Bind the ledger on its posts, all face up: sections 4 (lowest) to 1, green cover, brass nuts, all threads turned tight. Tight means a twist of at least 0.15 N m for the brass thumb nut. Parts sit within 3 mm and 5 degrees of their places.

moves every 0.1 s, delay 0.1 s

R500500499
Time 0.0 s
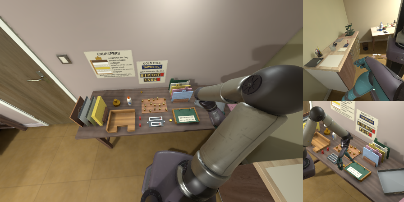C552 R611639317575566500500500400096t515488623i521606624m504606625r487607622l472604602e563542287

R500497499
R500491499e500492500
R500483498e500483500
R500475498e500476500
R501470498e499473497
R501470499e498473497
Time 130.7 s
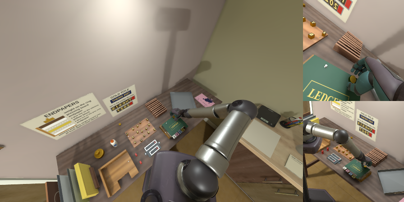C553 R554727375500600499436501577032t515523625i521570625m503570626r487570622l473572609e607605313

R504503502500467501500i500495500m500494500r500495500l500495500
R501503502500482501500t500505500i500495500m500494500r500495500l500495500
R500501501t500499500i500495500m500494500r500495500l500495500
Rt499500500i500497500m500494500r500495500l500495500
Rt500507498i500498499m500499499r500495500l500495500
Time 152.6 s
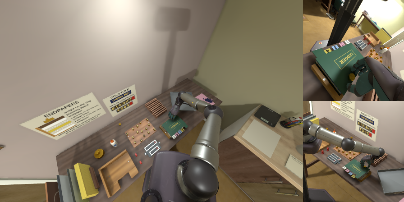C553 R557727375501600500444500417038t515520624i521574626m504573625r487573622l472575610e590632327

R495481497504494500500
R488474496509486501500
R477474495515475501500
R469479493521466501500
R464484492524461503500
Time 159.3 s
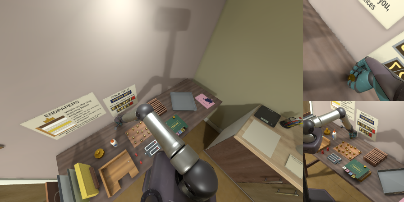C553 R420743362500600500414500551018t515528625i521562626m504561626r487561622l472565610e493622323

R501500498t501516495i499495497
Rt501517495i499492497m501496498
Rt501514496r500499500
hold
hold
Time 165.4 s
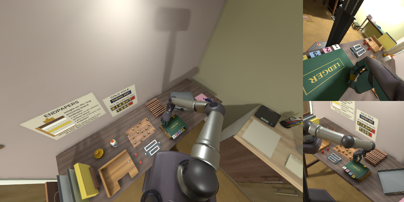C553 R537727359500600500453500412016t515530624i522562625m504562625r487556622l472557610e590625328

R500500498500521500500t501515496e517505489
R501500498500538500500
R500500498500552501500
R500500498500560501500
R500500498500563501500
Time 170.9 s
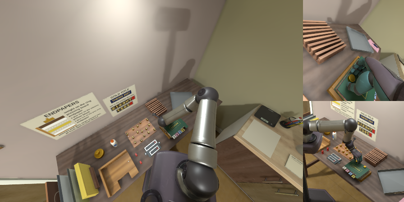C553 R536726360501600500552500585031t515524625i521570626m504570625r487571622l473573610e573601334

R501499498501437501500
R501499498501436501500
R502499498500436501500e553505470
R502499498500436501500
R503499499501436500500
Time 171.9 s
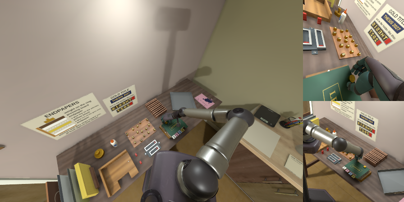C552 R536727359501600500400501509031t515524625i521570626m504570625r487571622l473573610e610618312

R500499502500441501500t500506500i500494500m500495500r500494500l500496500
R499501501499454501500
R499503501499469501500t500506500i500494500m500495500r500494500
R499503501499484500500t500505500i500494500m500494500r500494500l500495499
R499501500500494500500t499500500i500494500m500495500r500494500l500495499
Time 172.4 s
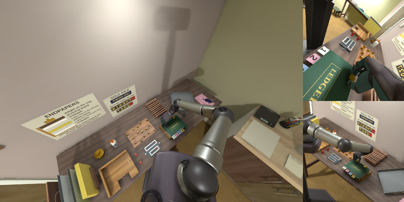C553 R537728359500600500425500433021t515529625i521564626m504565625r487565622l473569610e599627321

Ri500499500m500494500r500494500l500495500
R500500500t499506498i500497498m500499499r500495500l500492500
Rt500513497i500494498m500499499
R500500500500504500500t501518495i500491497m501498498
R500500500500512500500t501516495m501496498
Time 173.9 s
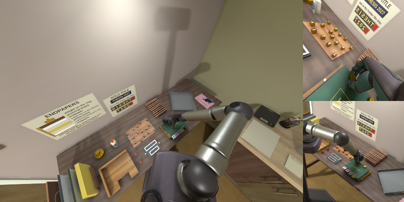C552 R535729359499600499422500563016t514531624i521561625m504562625r487556622l473558609e602605318

R500499501501564499500
R501500501500564498500e445500529
R501500500499564498500
R500500500499564498500e460514520
R500500500500564498500
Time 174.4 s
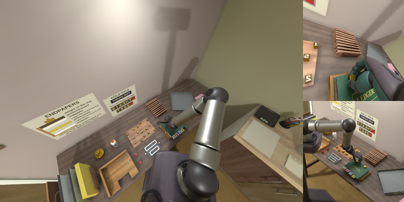C553 R536728360498600500512500599016t516530625i521561626m504562625r487556622l473558609e577599332

R499500499499564499500
R499500499499564500500e483526510
R499500499499564500500
R499500498499564500500
R500500498499563500500e498529503
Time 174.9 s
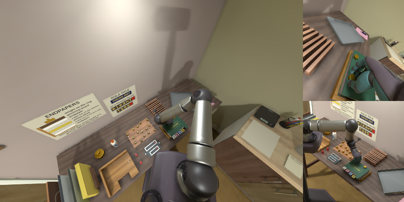C553 R537729360500600500590500543016t516531624i521562626m504562625r487556622l473558609e568609337

R500500498500563500500
R500500498500563500500
R500499498500564501500
R500499498499564501500e518525494
R501500498499564501500
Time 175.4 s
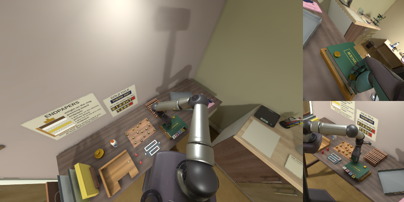C553 R537728360501600501585500447016t517532624i521563626m504562625r487556622l473558609e569620337

R501500498500563501500
R501499498500559500500t500510497i500493498m500497499
R501498498500546500500t500502500i500498500m500499500
R500498498500530500500t500499500i500502500m500502500r500502500l500502500
R500498498500515501500t500497500i500504500m500504500r500504500l500504500
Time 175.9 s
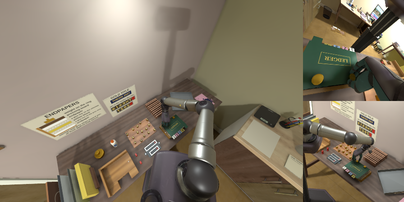C553 R537729359500600500507500400017t516531625i522563626m504562625r487556622l473558609e580628333

Rt500494500i500507500m500507500r500509500l500509500
R501499499t499493499i500507499m500506500r500509499l499512500
Rt499495500i500504500r500510500l500510500
Rt499499500
R501499499500498500500
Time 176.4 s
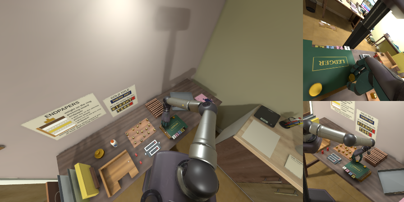C553 R537728359500600500494500400032t516523624i521570625m504570625r487567621l472570609e583629332

R501498499500490500500
R500497499500478500500
R499497500501461500500
R500498500501447500500
R500499500501439499500
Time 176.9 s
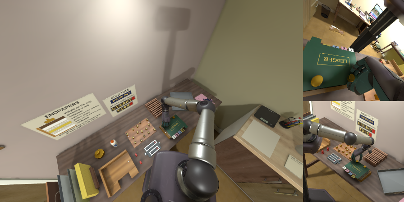C553 R537728359499600500518500402031t515524625i521570626m504570625r487570622l473572609e579627334

R500499499500436499500
R499499499500436499500e482481506
R499499500500436500500
R499499499500436500500
R500499499500436500500
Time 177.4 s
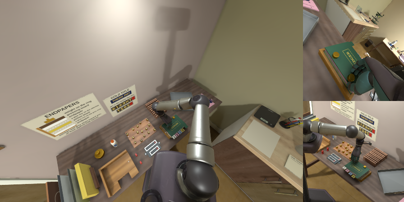C553 R536727360500600500592500461031t515524625i521570626m504570625r487570622l473572609e569619337

R500499498501437500500
R500499499501437500500
R499499498501437500500e508474494
R500499498500436500500
R500499498500436500500
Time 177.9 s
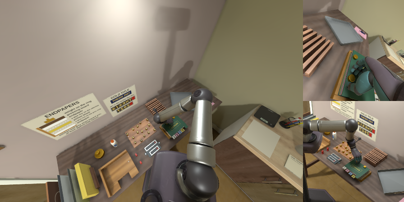C553 R536727360500600500582500558031t515524625i521570626m504570625r487570622l473572609e568606336

R500499498501436500500e525479487
R500499498501437501500
R500499498501437501500e542489479
R501499498500436501500
R502499498500436501500
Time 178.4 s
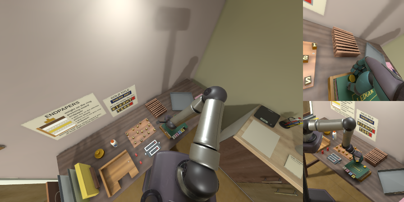C553 R535728360500600500495500600031t515524625i521570626m504570625r487570622l473572609e579597331

R502499498501436501500
R504500499501437500500
R506500501501438500500e568562453
R508499503501439500500e547569464
R506498504501439501500
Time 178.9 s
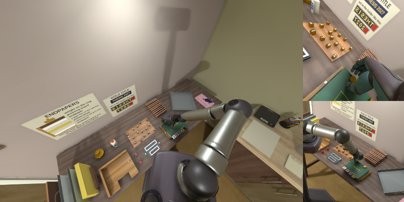C553 R535728358501600499412501548031t515524625i521570626m504570625r487570622l473572609e606608315

R503498503500438501500
R501498502500437501500
R500499502499440501500t500507500i500493500m500495500r500494500l500495500
R499501502499452501500
R499503502499467501500t500507500i500492500m500495500r500494500l500495500
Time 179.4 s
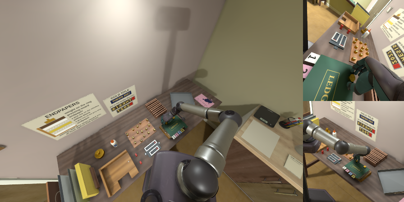C553 R537728358501600501411501454029t515525625i521569626m504569625r487569622l473571609e605628317

R499503501500483500500t500505500i500492500m500495500r500494500l500495500
Rt499500500i500495500m500495500r500494500l500495500
R499501500500499500500i499498499m500495500r500494500l500495500
R500501500t499506498i499494498m500499499r500493500l500492500
Rt500513497i499492498m500499499
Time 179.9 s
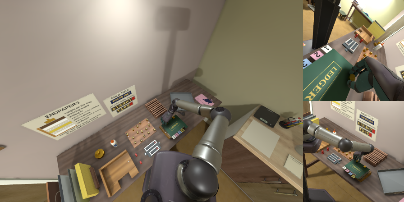C553 R536729359500600500430500429019t516528625i522562627m504562626r487559622l472563609e598629323

R500500501500504500500t501519494i499489497m500498498
R500500500500512500500t501519494i499488496m501496498e509504493
R499500500500524500500
R498500500500540500500
R499500500500554500500
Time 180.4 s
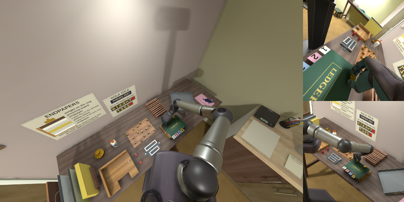C553 R537729359500600500422500438016t516531624i521561626m504563625r487554622l472556609e601629320

R499500500501562501500
R499500500501564501500
R498500500501564501500
R497500500500562501500
R497500500500561501500
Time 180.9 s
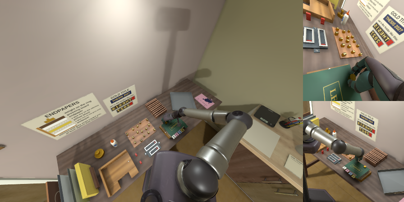C552 R536729359500600500403501524016t516531624i521561626m504563625r487554622l472556609e611618311

R498500501500561501500e429444548
R499499502500563500500e424461545
R501499502500564498500
R502500501500564498500e438494530
R502500501500564497500
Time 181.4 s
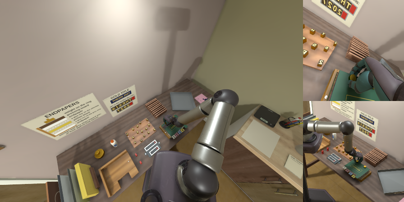C553 R535729359498600499465500594016t514530624i521559626m504563625r487554622l472556609e584597328

R502500500500564498500e457511519
R500500498499564499500
R500500498499564499500t504518495i500490497m500495498e475520512
R500500498499564499500
R500500498499564499500
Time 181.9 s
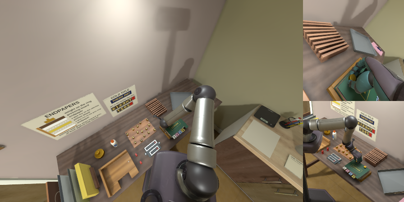C553 R536729360499600501561500579016t514531624i521560626m504563625r487554622l472556609e567601336

R500500498499564500500
R500500498499564500500e500529504
R500500497499564501500
R500500497500564501500
R500500498500563500500
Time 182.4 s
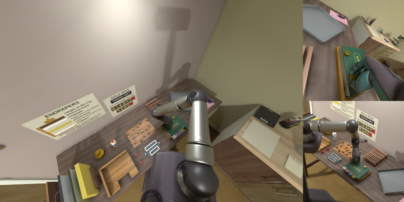C553 R537729360500600500600500490015t516532624i522561626m504563625r487554622l472556609e564613338

R500500498499563500500
R500500498499563501500
R501500498500564501500
R500499498500562501500t501512496i498490496m500495498
R500499498500550501500t500505499i499496499m500498500
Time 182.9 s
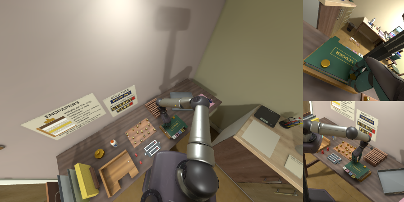C553 R537729360500600500545500411015t517532624i522562627m504563625r487554622l472556609e572623336

R499498498500535501500t500499500i500501500m500501500r500501500l500501500
R500498498500519500500t500497500i501503500m500504500r500503500l500503500
Rt500496500i500505500m500506500r500506500l500506500
R500499499500502500500t499493499i499510499m500508500r501511499l499513500
Rt498494499i499507499m500503500l499513500
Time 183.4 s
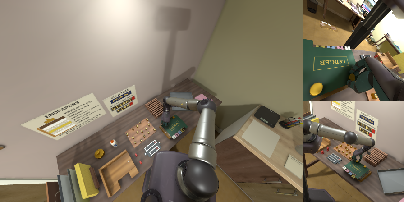C553 R537729359500600500494500400022t517528625i522565626m504567625r487557622l472559609e580626333

Rt498497500i499503499r500510500l500510500
R501499499500499500500
R501498499500493500500
R500497499500483500500i500499500r500502500
R500497499501466500500
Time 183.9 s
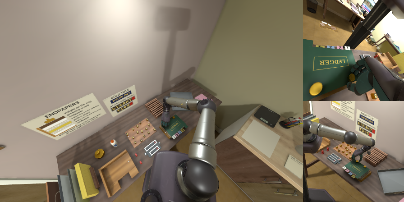C553 R537728359500600500496500400032t515523625i521571625m504570625r487569622l472572609e580626333

R500498499501450500500
R500499499500440500500
R499499500500437500500
R500499500500436499500
R500499500500436499500
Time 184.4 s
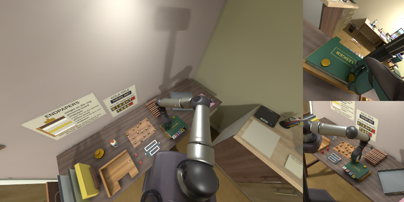C553 R537728359499600500565500424031t515524625i521570625m504570625r488571622l472572609e570620337

R500499499500436500500e487478502
R499499499500437500500
R499499499501437500500
R499499498501436500500e501473496
R500499498500436500500
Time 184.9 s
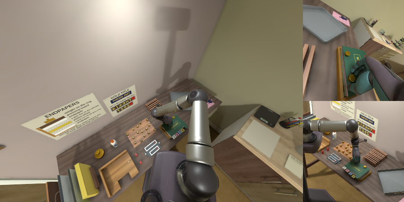C553 R536728360500600500599500515031t515524625i521570625m504570625r488571622l472572609e564609338

R500499498500436500500
R500499498501437500500e517478491
R500499498501437501500
R500499498501437501500
R500499498500436501500e540489482
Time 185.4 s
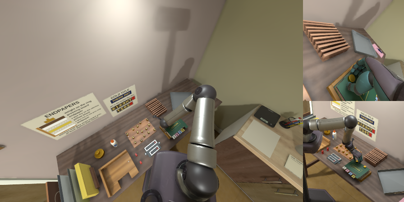C553 R536727360500600500540500592031t515524625i521570625m504570625r488571622l472572609e569598335

R501499498500436501500
R502499498501436501500
R502499498501437501500
R503500498501438501500
R506500501501440500500e577560450
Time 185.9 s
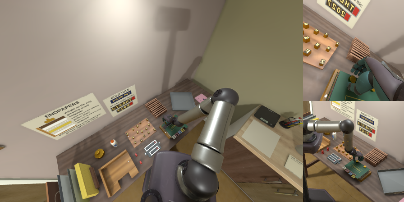C553 R534728359500600499443500582031t515524625i521570625m504570625r488571622l472572609e590597325

R509499503501442500500e560569455
R506497504501441501500
R503497503501440501500
R502498502500438501500
R500499502499437501500t500502500i500499500m500499500r500499500l500499500
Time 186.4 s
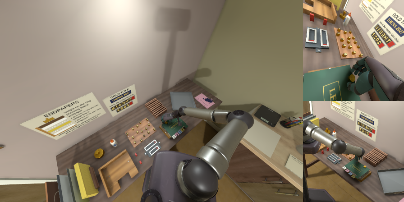C553 R536726359501600500400501501031t515524625i521570625m504570625r488571622l472572609e611621311

R500501502499445501500t500506500i500495500m500495500r500495500l500495500
R499503501499459501500
R499504500500476500500t500506500i500495500m500495500r500495500l500495500
R500502500500489500500t500505500i500495500m500495500r500495500l500495500
Rt500500499i500495500m500495500r500495500l500495500
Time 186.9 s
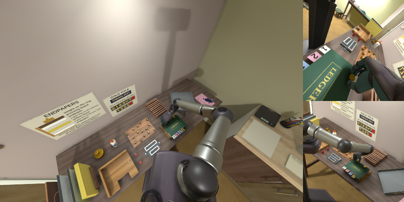C553 R537727359500600500427500431022t515528625i521565625m504565625r488566622l472568609e599628321

Ri500499500m500495500r500495500l501495500
Rt500506498i500498499m500499499r500495500l501495500
Rt500514497i499495498
R500500500500507500500t501521494i499491497m500498498l500498500
R500500499500516500500t501523493i499489497m500495498
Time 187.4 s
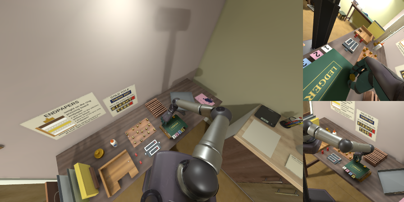C553 R537728359500600500429500429017t516530624i521563625m504562625r488558622l473560609e598628322

R499499498500532500500t501519494
R498499498500548500500t502521493i500488496m501494498
R498499498500560500500t502523491i499486495m501493497
R498499499500564501500t502524491i499486495
R498499499500565501500
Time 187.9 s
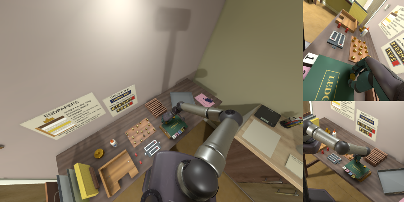C553 R536728359501600500403501476015t515532624i521563625m504562625r488558622l473559609e607625314

R497500499500564501500
R496500499500564501500
R496499500501564500500
R497499501501565500500t505525491e421455548
R499499502501565499500e426476540
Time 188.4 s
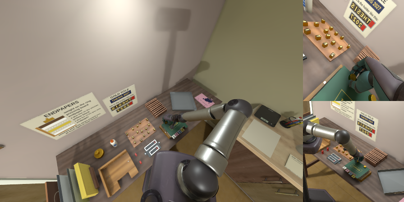C552 R535728359499600499428500570015t513531624i521561625m504562625r488558622l473559609e598602320

R500499502500566498500
R500499502500566498500e444503526
R500499501500566498500
R500500500500565498500
R500500500499565499500e472519513
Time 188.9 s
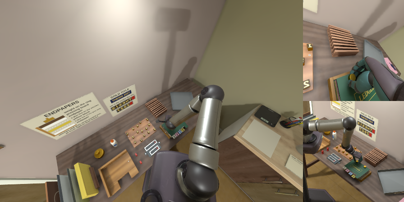C552 R536728360499600500524500597015t514531624i521561625m504562625r488558622l473559609e572597333

R500499499499565499500
R500499499499566500500
R499499499499566500500e495527506
R499499499499560500500
R499500498499550500500
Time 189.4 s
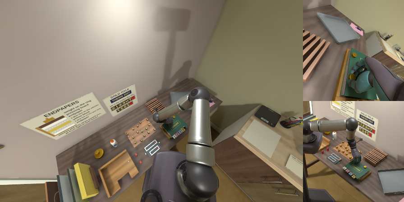C553 R537727360500600501596500529015t515532624i521562625m504563625r488558622l473559609e564606337

R499499498499538500500
R500499498500529500500
R501499499500524500500t507524491m500491497
R501499499500521500500
R501499499500519500500
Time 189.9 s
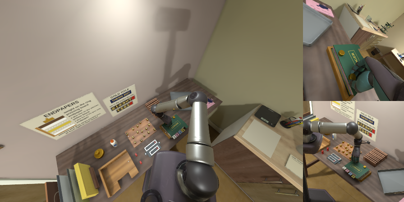C553 R536727360500600500595500469015t513533624i521563625m504564625r488558622l473559609e565614338

R500499498500518501500
R500499498500514501500
hold
R500499498500503500500t509524491m501491496
hold
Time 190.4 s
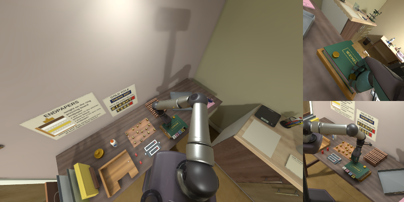C553 R536727360500600500585500447015t513533624i521563625m503564626r488558622l473559609e566617338

hold
hold
R500499499500506500500
R500499499500512500500
R500499499500516500500
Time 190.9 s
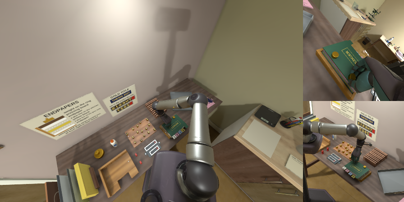C553 R536727360500600500583500445015t515533624i521563625m504563625r488558622l473559609e566617338

R501499499500517501500
R500499499500517501500
R500499498500516500500
R500499498501512500500
hold
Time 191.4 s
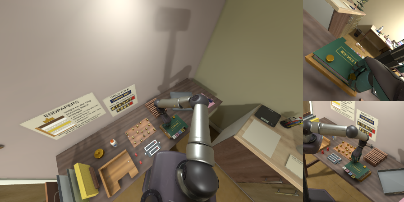C553 R536728360500600500567500426015t514533624i522563625m504564625r488558622l473559609e568620337

hold
hold
R500499499500507500500
R500499499500513500500
R500499499500515500500t509524491
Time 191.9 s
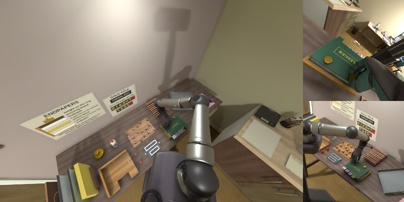C553 R537728360500600500561500421016t514533624i522563625m504564625r488558622l473559609e569620337

R500499498500511501500t507518493i499489496m500493497
R500498498500505501500t503506498i500496499m500497499
R499497498500500500500t500499500i500501500m500501500r500501500l500501500
R499496498500498500500t500497500i500504500m500503500r500504500l500504500
Rt501496500i499506500m500505500r500506500l500506500
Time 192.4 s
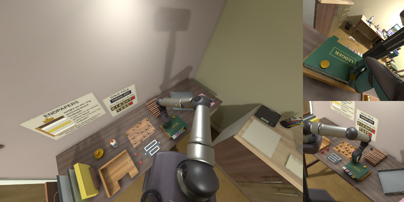C553 R537727359500600500550500413018t514531624i522563625m504565626r488558622l473560609e571621336

R500498499t501488500i499511500m500510500r500515500l500511500
Rt501490500i499510500m500506500r500510500l500511500
Rt500494500i500504500r500509500l500510500
Rt500499500i500499500l500505500
hold
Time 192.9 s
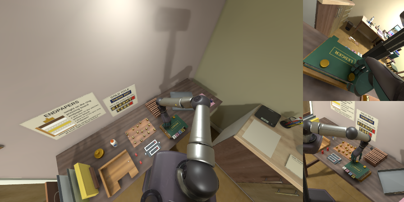C553 R536727360500600500551500414039t515520624i521575626m504573626r488571622l473573609e571621337

R501498499
R501496499
R501491499
R501483498501498500500
R501475496505493500500
